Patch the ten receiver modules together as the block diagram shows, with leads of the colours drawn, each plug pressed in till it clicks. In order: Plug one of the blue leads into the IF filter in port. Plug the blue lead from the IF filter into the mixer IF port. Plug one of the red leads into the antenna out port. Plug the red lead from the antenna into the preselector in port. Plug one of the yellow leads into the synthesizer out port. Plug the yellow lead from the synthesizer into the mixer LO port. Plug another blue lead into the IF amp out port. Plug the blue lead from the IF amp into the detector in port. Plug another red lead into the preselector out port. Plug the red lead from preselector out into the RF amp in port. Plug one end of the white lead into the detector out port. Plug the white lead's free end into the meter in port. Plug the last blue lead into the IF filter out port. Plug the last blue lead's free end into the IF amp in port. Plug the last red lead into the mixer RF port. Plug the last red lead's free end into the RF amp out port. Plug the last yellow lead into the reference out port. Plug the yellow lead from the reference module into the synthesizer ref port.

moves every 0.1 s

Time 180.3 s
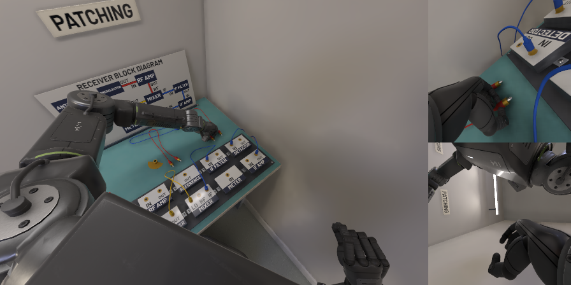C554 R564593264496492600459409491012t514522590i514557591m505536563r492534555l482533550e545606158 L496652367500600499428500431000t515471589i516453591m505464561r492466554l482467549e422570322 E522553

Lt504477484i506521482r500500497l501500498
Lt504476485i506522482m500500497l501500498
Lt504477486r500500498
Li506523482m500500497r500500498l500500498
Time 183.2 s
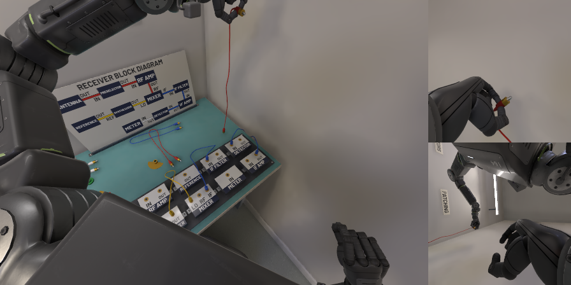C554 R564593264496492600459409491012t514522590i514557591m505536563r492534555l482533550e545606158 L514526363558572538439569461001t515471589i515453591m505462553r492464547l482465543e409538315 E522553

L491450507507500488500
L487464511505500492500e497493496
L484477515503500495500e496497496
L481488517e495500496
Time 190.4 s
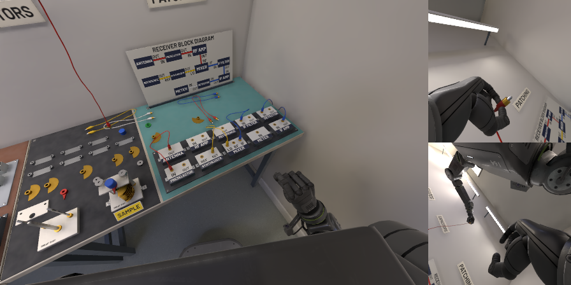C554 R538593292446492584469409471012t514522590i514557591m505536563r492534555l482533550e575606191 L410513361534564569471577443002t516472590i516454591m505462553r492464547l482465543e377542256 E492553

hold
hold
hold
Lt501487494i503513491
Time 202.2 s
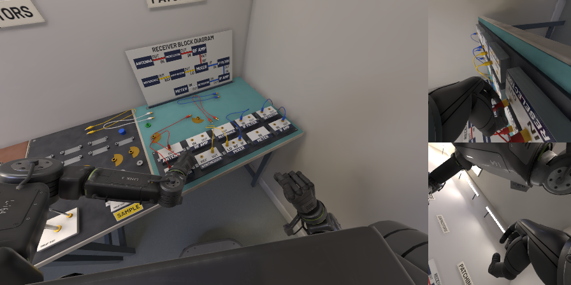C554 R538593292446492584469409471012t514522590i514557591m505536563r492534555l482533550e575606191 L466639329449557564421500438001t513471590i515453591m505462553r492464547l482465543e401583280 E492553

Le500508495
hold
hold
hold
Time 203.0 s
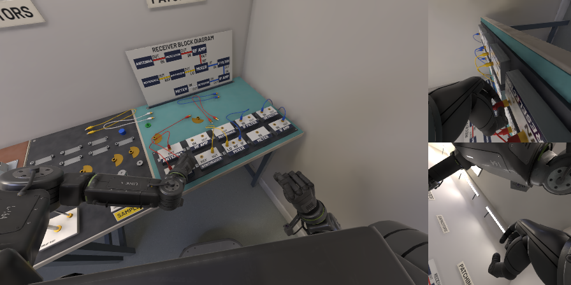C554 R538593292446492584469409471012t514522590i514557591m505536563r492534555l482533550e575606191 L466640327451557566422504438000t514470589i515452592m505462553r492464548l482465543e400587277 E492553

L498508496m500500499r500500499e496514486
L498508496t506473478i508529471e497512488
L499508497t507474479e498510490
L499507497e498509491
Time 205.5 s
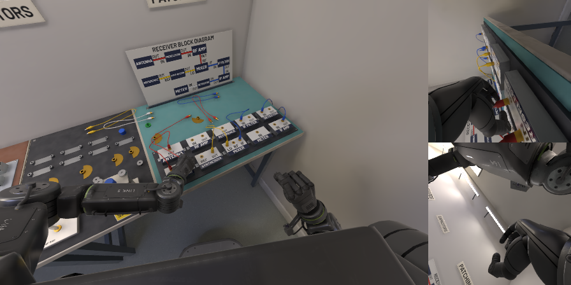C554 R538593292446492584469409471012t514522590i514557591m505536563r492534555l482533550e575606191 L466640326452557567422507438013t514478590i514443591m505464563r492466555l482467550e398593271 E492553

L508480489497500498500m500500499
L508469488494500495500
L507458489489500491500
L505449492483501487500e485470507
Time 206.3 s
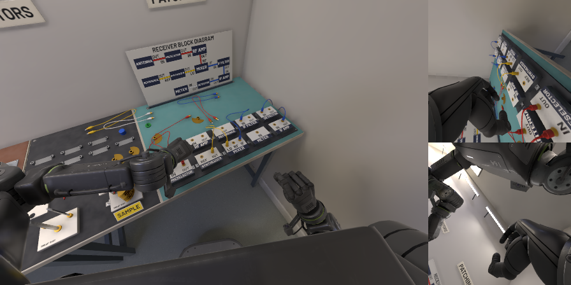C554 R538593292446492584469409471012t514522590i514557591m505536563r492534555l482533550e575606191 L470614321470583547422507438013t514478590i514443591m505464562r492466555l482467550e391579273 E492553

L499471500488501490500
L500483500493501494500
hold
hold
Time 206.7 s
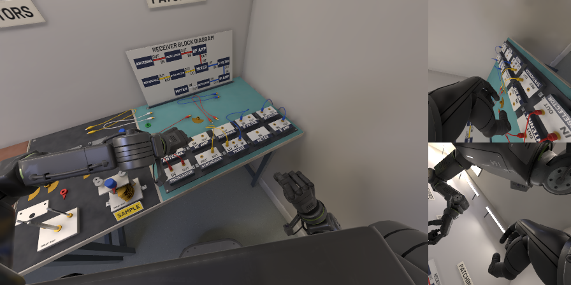C554 R538593292446492584469409471012t514522590i514557591m505536563r492534555l482533550e575606191 L470607321478590537422507438013t514478590i514443591m505464562r492466555l482467550e389573273 E492553

hold
L500500499
hold
hold
hold
L500500498
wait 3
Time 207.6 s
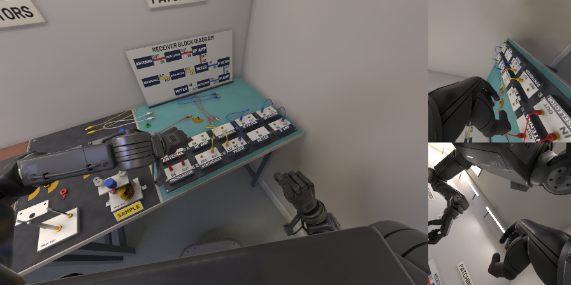C554 R538593292446492584469409471012t514522590i514557591m505536563r492534555l482533550e575606191 L470607321478590537422507438013t514478590i514443591m505464562r492466555l482467550e389573272 E492553

B501499500
B505494501
L501500500 B514485504
B525475507
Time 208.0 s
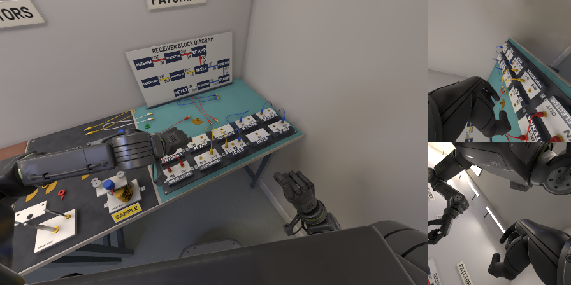C553 R538592293446492584469410471012t514522590i514557591m505536563r492534555l482533550e575606192 L471607322479590538422508438013t514478590i514443591m505464562r492466555l482467550e389573273 E492553

B534466509
B540459511
R502501503 B543455512
B544454512
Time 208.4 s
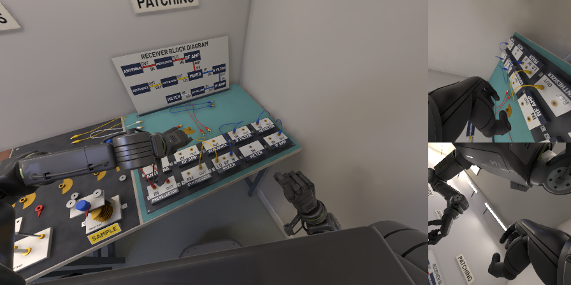C554 R538593292446492584469409471012t514522590i514557591m505536563r492534555l482533550e573606188 L470607321478590537422507438013t514478590i514443591m505464562r492466555l482467550e387573270 E492553

B541457511
B536463510
B529471508
B520480506
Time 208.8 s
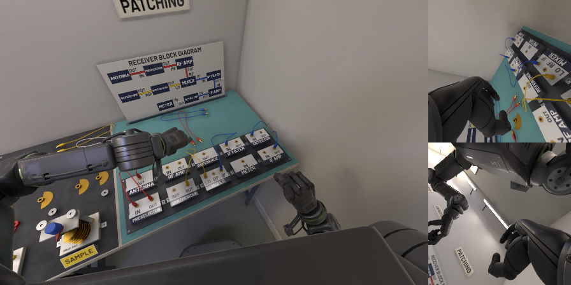C554 R538593291446492584469409471012t514522590i514557591m505536563r492534555l482533550e573606189 L470607321478590537422506438013t514478590i514443591m505464562r492466555l482467550e387573270 E492553

B509490503
hold
hold
hold
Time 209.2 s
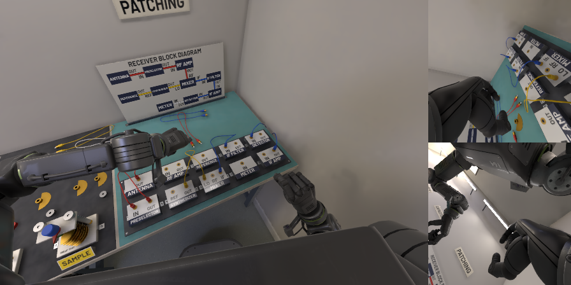C553 R538593292446492584469410471012t514522590i514557591m505536563r492534555l482533550e575605192 L470607321478590538422507438013t514478590i514443591m505464562r492466555l482467550e389573273 E492553

hold
hold
hold
hold
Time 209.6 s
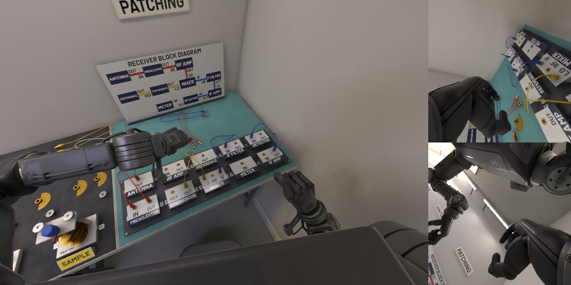C554 R538593292446492584469409471012t514522590i514557591m505536563r492534555l482533550e575606191 L470607321478590537422507438013t514478590i514443591m505464562r492466555l482467550e388573272 E492553

hold
hold
hold
hold
L497501504499496499500
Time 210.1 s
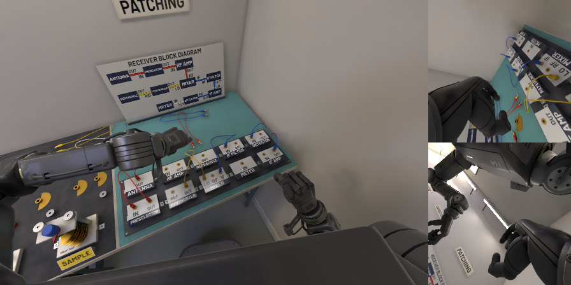C554 R538593292446492584469409471012t514522590i514557591m505536563r492534555l482533550e575606191 L470607321478590537422507438013t514478590i514443591m505464562r492466555l482467550e389573273 E492553

L493502511498491498500
L487505522498483496500
L480508532500475494500
L473512541508467488500
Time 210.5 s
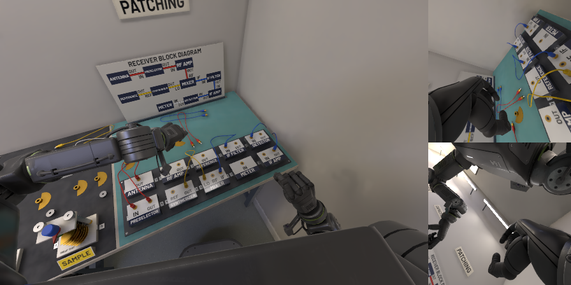C554 R538593292446492584469409471012t514522590i514557591m505536563r492534555l482533550e575606191 L467609327476592532433508426013t514478590i514443591m505464562r492466555l482467550e390575273 E492553

L468514547517461484500
L465516550518459481500
L465517551515460480500e510526496
L466521550509462478500
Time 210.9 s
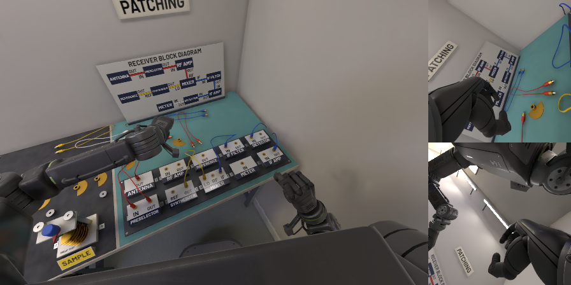C554 R538593292446492584469409471012t514522590i514557591m505536563r492534555l482533550e575606191 L455615346480591536480533408013t514478590i514443591m505464562r492466555l482467550e392583271 E492553

L468526548504463477500
L471534544495462477500
L475541539485462479500
L480547533476464482500
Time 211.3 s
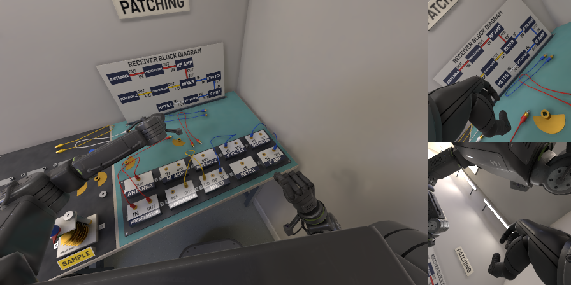C554 R538593292446492584469409471012t514522590i514557591m505536563r492534555l482533550e575606191 L445626360491597523528524407013t514478590i514443591m505464562r492466555l482467550e399590274 E492553

L485549525473468486500e540502531
L490545516480476490500e531497526
L494537509490484494500e520498515
L496527504
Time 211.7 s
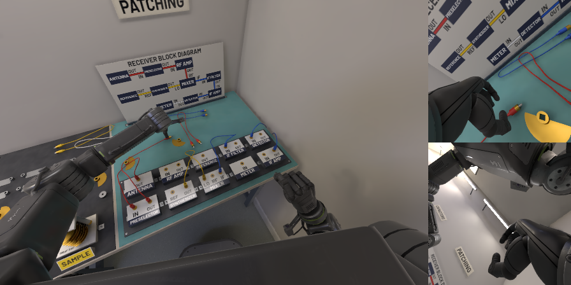C554 R538593292446492584469409471012t514522590i514557591m505536563r492534555l482533550e575606191 L442641365500600500553500415013t514478590i514443591m505464562r492466555l482467550e410591282 E492553

L498518501
L499510499
hold
hold
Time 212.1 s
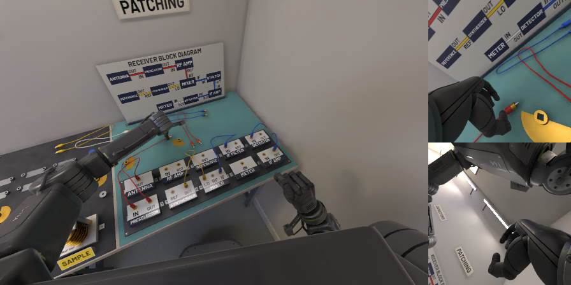C554 R538593292446492584469409471012t514522590i514557591m505536563r492534555l482533550e575606191 L442645365500600500554500416013t514478590i514443591m505464562r492466555l482467550e412592283 E492553

L500500499500500500500
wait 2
L500504500500503500500
L500509500500507500500
L500512500500508500500
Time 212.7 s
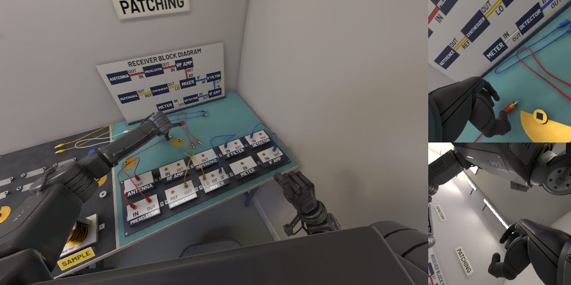C554 R538593292446492584469409471012t514522590i514557591m505536563r492534555l482533550e575606191 L442646365500600500553500415013t514478590i514443591m505464562r492466555l482467550e412592282 E492553

L499513499500507500500
L499512499
L500510499
L500507500
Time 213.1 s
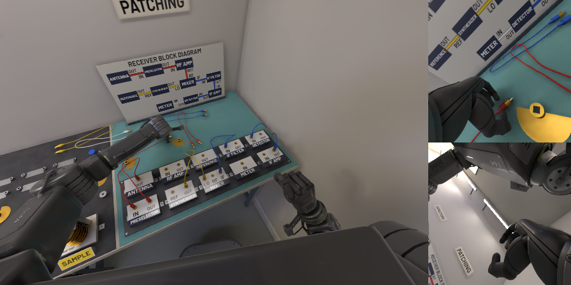C554 R538593292446492584469409471012t514522590i514557591m505536563r492534555l482533550e575606191 L442651365500600500547500412013t514478590i514443591m505464562r492466555l482467550e412594281 E492553

L500505499
hold
L500501499
hold
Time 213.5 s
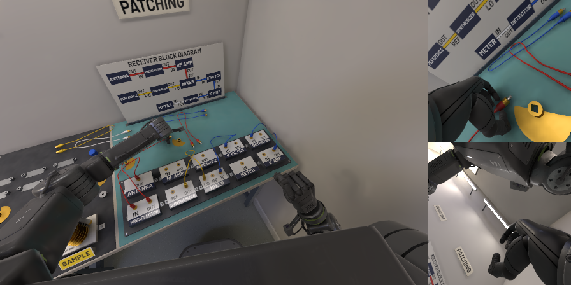C554 R538593292446492584469409471012t514522590i514557591m505536563r492534555l482533550e575606191 L442652365500600500547500412013t514478590i514443591m505464562r492466555l482467550e412594281 E492553

Lt500497500i500502500
Lt500495500i500504500
Li500504500
Li500504500
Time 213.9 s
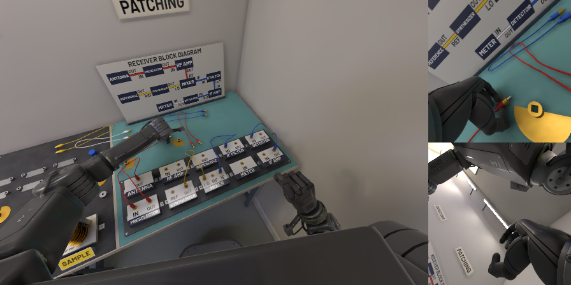C554 R538593292446492584469409471012t514522590i514557591m505536563r492534555l482533550e575606191 L442652366500600500547500412007t514474590i515447591m505464562r492466555l482467550e412594281 E492553

Li500504500
Lt500499500i500504500
Lt500498500i500504500
Lt500497500i500505500
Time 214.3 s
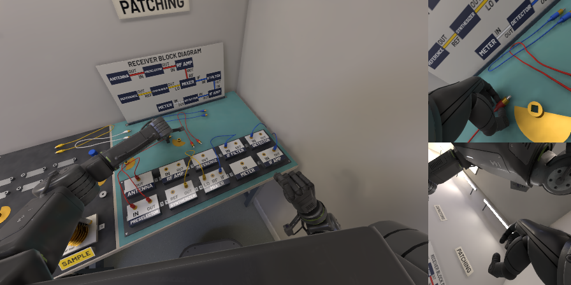C554 R538593292446492584469409471012t514522590i514557591m505536563r492534555l482533550e575606191 L442652366500600500547500412003t514473591i515451592m505464562r492466555l482467550e412594281 E492553

Lt501497498i501504498
Lt502487492i503513492m500500498r500500498l500500499
Lt503478485i505520484m500500497l500500498
Lt503476483i505521482r500500497
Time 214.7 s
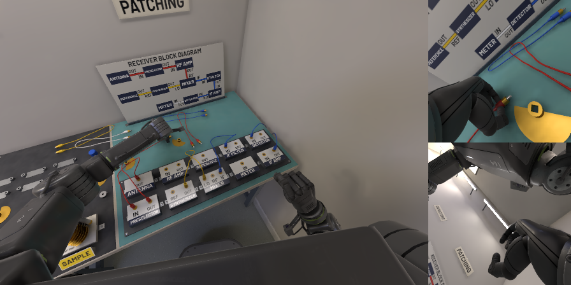C554 R538593292446492584469409471012t514522590i514557591m505536563r492534555l482533550e575606191 L442652365500600500547500412000t514470589i516453590m505464560r492466554l482467548e412594281 E492553

Lt504476484i506522482m500500497l501500498
Lr500500498l501500498
Lt505477485m500500497r500500498
Lr500500498l500500498
hold
Lm500500498r500500498l500500498
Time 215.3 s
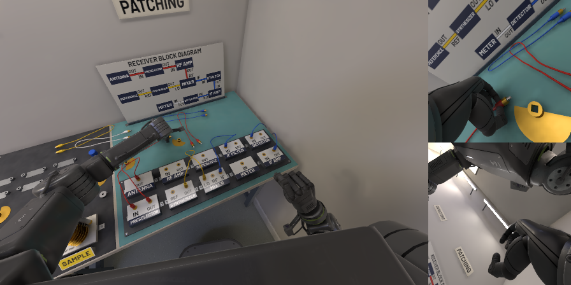C554 R538593292446492584469409471012t514522590i514557591m505536563r492534555l482533550e575606191 L442652365500600500547500412000t513469589i516452591m506464556r492466551l483467545e412594281 E492553

hold
L500497499t505481488i505520485m500500498r500499498l500499499
L500493499t504483490i504518487m500499498l500499499
L500484499500501500500t504484492i504517489
L501474498500502500500t503485493i503516490m500499499r499499499l500499499
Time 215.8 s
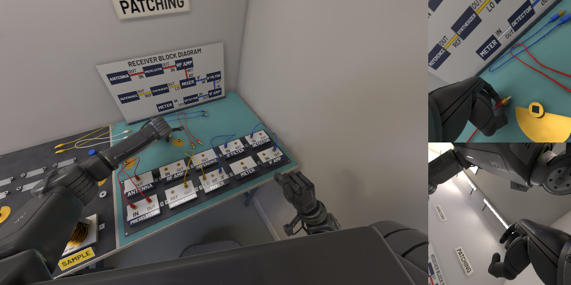C554 R538593292446492584469409471012t514522590i514557591m505536563r492534555l482533550e575606191 L442651365500600500547500412000t514470589i516452591m506463553r492466548l482466543e412594281 E492553

L501461495502505500500t503486493i503515490
L502450491504510501500t503487493e475482495
L501440485514515502500r500499499e462482483
L498435479529520505500t503487494i503514491e451485466
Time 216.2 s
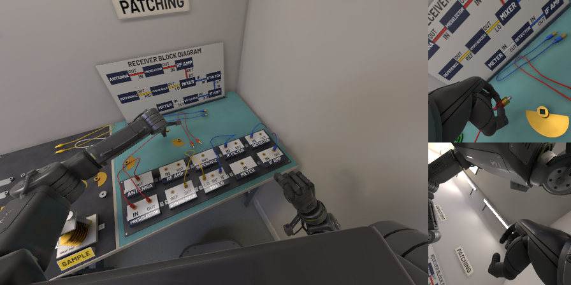C554 R538593292446492584469409471012t514522590i514557591m505536563r492534555l482533550e575606191 L442638364500600503540503409000t514470589i516453591m506462553r491465547l482465543e404589279 E492553

L494432472534523506500e447485456
L488433467526523507500e449477456
L482434464514522508500t503487494i503513491e453466460
L477437464505520508500e457458461
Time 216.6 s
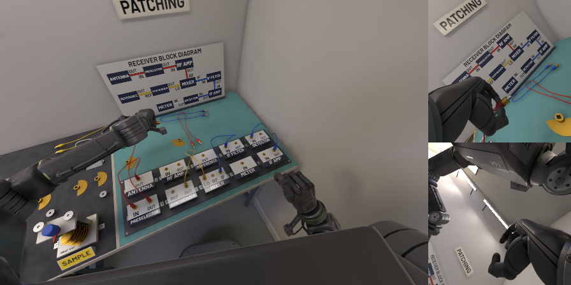C553 R538593292446492584469409471012t514522590i514557591m505536563r492534555l482533550e575606191 L439614356497593536513536408001t515471590i515453591m506462553r491464547l482465543e388582266 E492553

L478437463502521508500e462454460
L484437462500522506500
L493443463500523507500
L503454466499523509500
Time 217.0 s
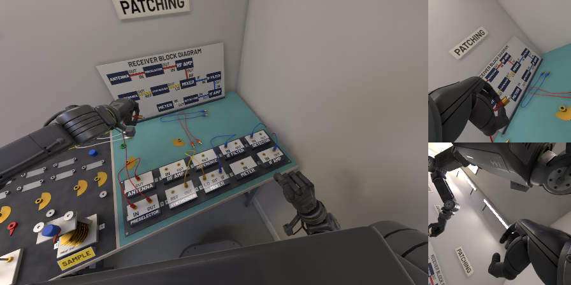C554 R538593292446492584469409471012t514522590i514557591m505536563r492534555l482533550e575606191 L433594344498593538488537408001t515471590i516453591m506462553r491464547l482465543e377568253 E492553

L511476471498522515500
L516501476496520521500
L518526481495519527500
L520547484494518532500
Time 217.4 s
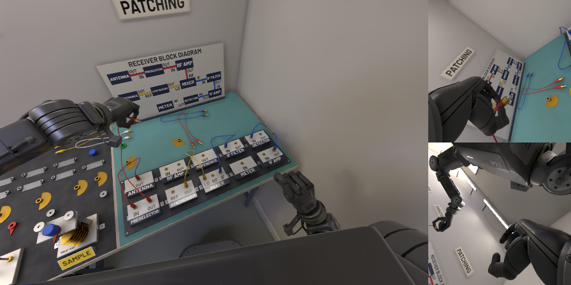C553 R538593292446492584469409471012t514522590i514557591m505536563r492534555l482533550e575606192 L437591335487592536459529413001t515471590i516453591m506462553r491464547l482465543e375564251 E492553

L521560485498517536500
L521566484504517537500e515529521
L521567483511517536500e515534514
L521564482515517532500
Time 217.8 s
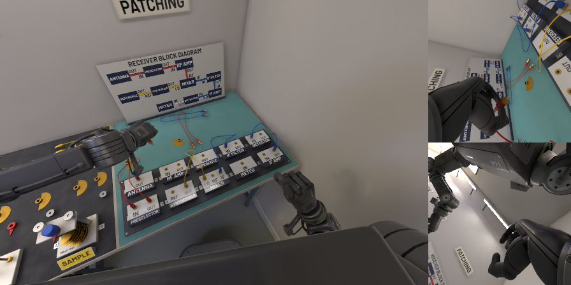C554 R538593292446492584469409471012t514522590i514557591m505536563r492534555l482533550e575606191 L442611331459580543436508424001t515471590i516453591m506462553r491464547l482465543e379572258 E492553

L519558482515516526500
L516550485513513520500t501488494
L511539489509509513500
L506526494506505507500
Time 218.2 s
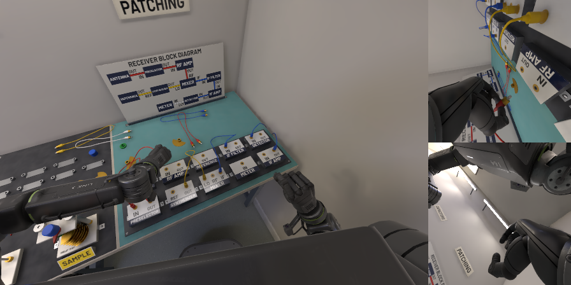C554 R538593292446492584469409471012t514522590i514557591m505536563r492534555l482533550e575606191 L447628326448560561424500435001t515471590i516453591m506462553r491464547l482465543e384584258 E492553

L503515497
L501508499
hold
hold
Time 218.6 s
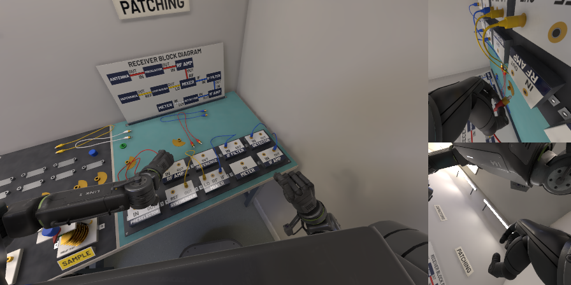C554 R538593292446492584469409471012t514522590i514557591m505536563r492534555l482533550e575606191 L448632326448557564422500437001t515471590i516453591m506462553r491464547l482465543e385587257 E492553

hold
L500499499
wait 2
L498507502
L497514504
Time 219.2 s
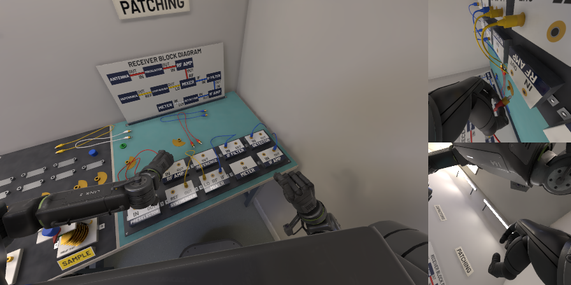C554 R538593292446492584469409471012t514522590i514557591m505536563r492534555l482533550e575606191 L448633326448557564422500437001t515471590i516453591m506462553r491464547l482465543e385587257 E492553

L498517503
L500514501
L501510499
L501507498
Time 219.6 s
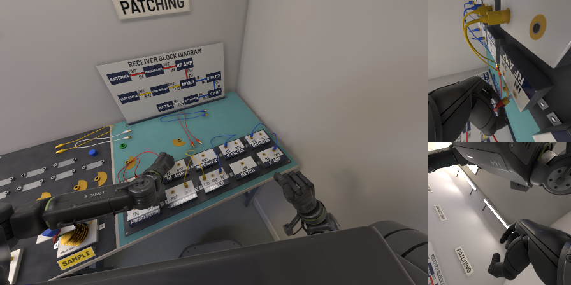C554 R538593292446492584469409471012t514522590i514557591m505536563r492534555l482533550e575606191 L447638327448557564422500437001t515471590i516453591m506462553r491464547l482465543e386589257 E492553

L501505497e501500502
L501504497
L500503498
L500503497
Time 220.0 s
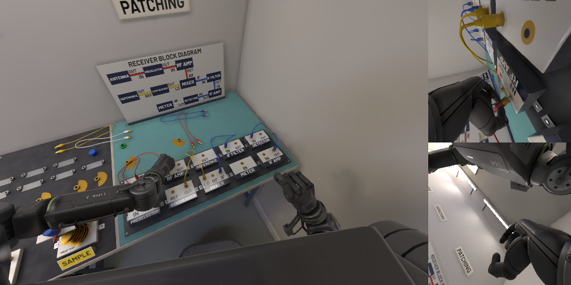C554 R538593292446492584469409471012t514522590i514557591m505536563r492534555l482533550e575606191 L447640326448557564422500437001t514471590i516453591m506462553r491464547l482465543e386589257 E492553

L500501496
L502499495
L503499493499500500500
L505499492
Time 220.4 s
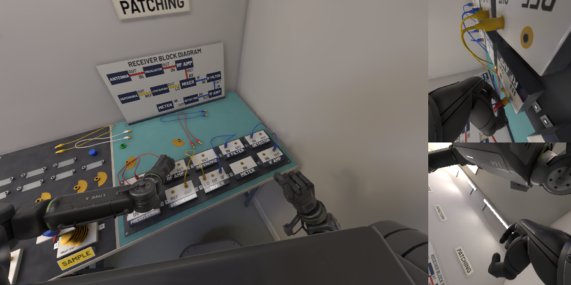C554 R538593292446492584469409471012t514522590i514557591m505536563r492534555l482533550e575606191 L448639325448557563423500437001t514471590i516453591m506462553r491464547l482465543e386589257 E492553

L505500491
L505500491
L505501492
L504501493
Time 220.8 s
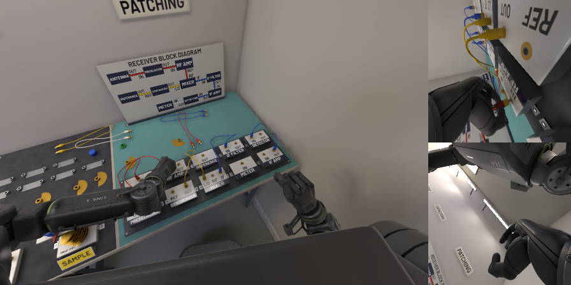C554 R538593292446492584469409471012t514522590i514557591m505536563r492534555l482533550e575606191 L449639323448558563423500437001t514471590i516453591m506462553r491464547l482465543e386590257 E492553

hold
hold
hold
hold
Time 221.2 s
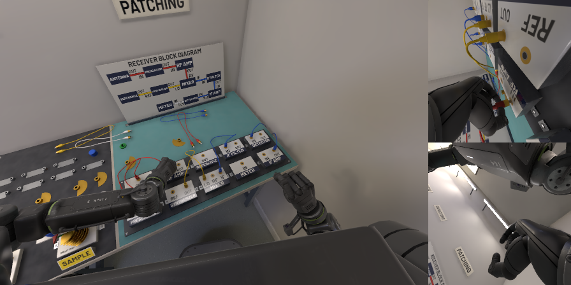C554 R538593292446492584469409471012t514522590i514557591m505536563r492534555l482533550e575606191 L450639322448558563422500437001t514471590i515452591m506462553r491464547l482465543e387590256 E492553

L499503497501500499500t504480489i505520484m500500501r500500501l500500501
L498504496503500497500t506472479i507526474
L498506496503500496500t506471478i507526473
L498507496503500496500i508527472m500500499r500499499
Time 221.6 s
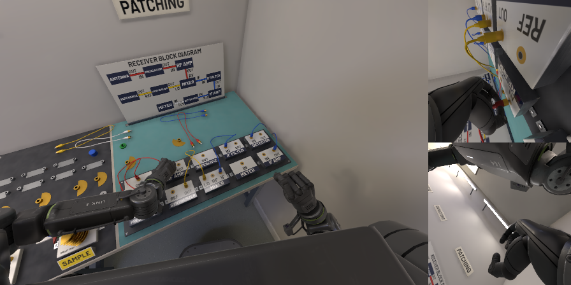C554 R538593292446492584469409471012t514522590i514557591m505536563r492534555l482533550e575606191 L449640322450557565423504437000t514469589i515451591m506462554r492464548l482465543e386591255 E492553

L498508496502500497500l500500499
L499508497t507475479i508529471
L499508497
L499507497
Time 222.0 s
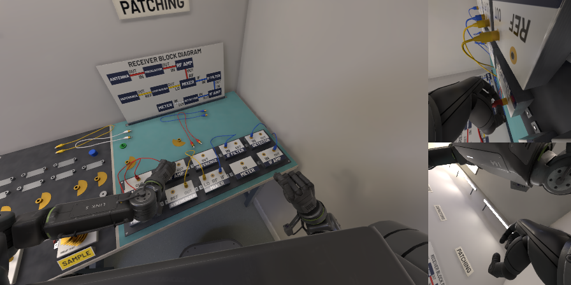C554 R538593292446492584469409471012t514522590i514557591m505536563r492534555l482533550e575606192 L449641322451557566423507437000t512466588i515449590m506462552r492463547l481465543e386591254 E492553

L499507497t507475478i508530475
L499507497
hold
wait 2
L499501500
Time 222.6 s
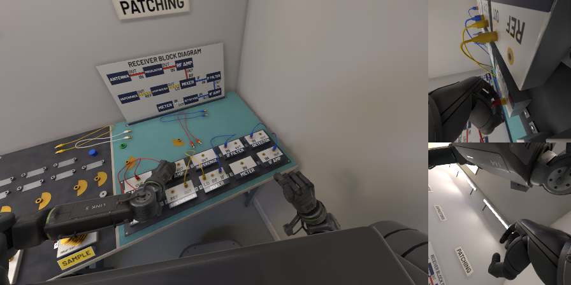C553 R538593292446492584469409471012t514522590i514557591m505536563r492534555l482533550e575606192 L449642322451557566423508437000t511464588i515447591m506462552r492463547l481465543e386591254 E492553

L499497502t509477480i508530476
L499496502500500500500t507484488i506526483m500500502r500501501l501500501
Lt504498498i502510496m500501506r500502505l501501503
Lt502511503i500497501m500502507r500503506l501502506
